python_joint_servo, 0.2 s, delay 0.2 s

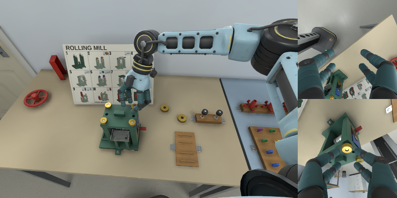R joints 99 34 -104 94 -59 71 19, 440 -48 1061, -24 35 -91, -83 -56 1, 30, tips 18 -23 131, 19 23 131, -19 23 131, -19 -23 131. L joints 120 99 -104 125 -84 105 58, 335 399 1128, -1 -1 -100, 87 50 -1, 56, tips 19 36 131, 19 -36 131, -19 -36 131, -19 36 131. Torso joints 792. Base. Camera 126 -20 1486, 60 -17 -78, -28 -96 0
right.servo_j([1.722, 0.597, -1.817, 1.644, -1.035, 1.243, 0.324])
right.gripper.move(0.030)
right.move_thumb(0.018, -0.023, 0.131)
right.move_index(0.019, 0.023, 0.131)
right.move_middle(-0.019, 0.023, 0.131)
right.move_ring(-0.019, -0.023, 0.131)
left.servo_j([2.098, 1.723, -1.821, 2.187, -1.468, 1.838, 1.009])
left.gripper.move(0.056)
left.move_thumb(0.019, 0.036, 0.131)
left.move_index(0.019, -0.036, 0.131)
left.move_middle(-0.019, -0.036, 0.131)
left.move_ring(-0.019, 0.036, 0.131)
torso.move(0.792)
base.move(0.000, 0.000, 0.000)

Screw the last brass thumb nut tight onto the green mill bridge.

right.servo_j([1.674, 0.287, -1.784, 1.317, -1.088, 1.717, -0.710])
left.servo_j([2.097, 1.725, -1.822, 2.189, -1.469, 1.837, 1.008])
left.move_ring(-0.019, 0.037, 0.131)
torso.move(0.793)
